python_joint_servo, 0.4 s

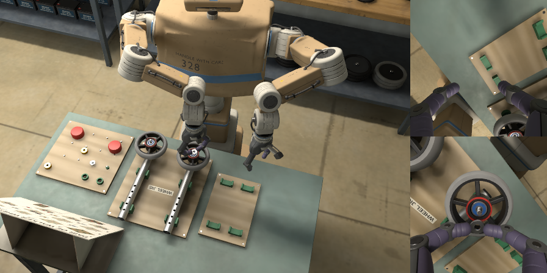R joints 111 -11 -108 84 -70 21 58, 357 -6 116, 0 0 -100, -60 80 0, 15, tips 0 -18 130, 0 14 131. L joints 124 24 -119 103 -69 25 -53, 400 219 171, 0 0 -100, 79 -62 0, 57, tips 0 37 146, 0 -36 147. Torso joints 505. Base. Camera 1173 145 1344, -59 -8 -81, -15 99 1
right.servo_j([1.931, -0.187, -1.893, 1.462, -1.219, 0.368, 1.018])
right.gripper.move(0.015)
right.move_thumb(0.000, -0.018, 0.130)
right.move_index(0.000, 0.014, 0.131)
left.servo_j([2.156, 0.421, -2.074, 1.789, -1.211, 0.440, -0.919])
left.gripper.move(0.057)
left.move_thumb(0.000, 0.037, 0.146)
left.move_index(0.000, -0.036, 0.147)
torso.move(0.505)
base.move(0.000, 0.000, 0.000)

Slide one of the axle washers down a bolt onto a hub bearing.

right.servo_j([1.910, -0.158, -1.880, 1.544, -1.217, 0.319, 1.068])
right.gripper.move(0.000)
right.move_thumb(0.000, -0.014, 0.128)
right.move_index(0.000, 0.008, 0.128)
left.move_index(0.000, -0.037, 0.147)
